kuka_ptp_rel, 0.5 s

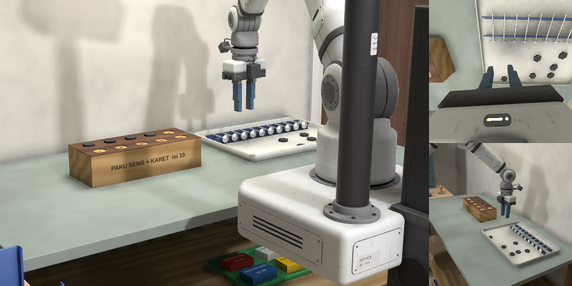R joints 18 39 91 0 50 -22, 619 -177 117, 0 0 -100, 9 -100 0, 31. Torso joints 574. Base. Camera -813 948 506, 78 -56 -26, -58 -81 0

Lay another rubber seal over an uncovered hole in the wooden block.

PTP_REL {A1 9.49, A2 6.80, A3 -7.44, A4 -0.10, A5 0.78, A6 -11.34}
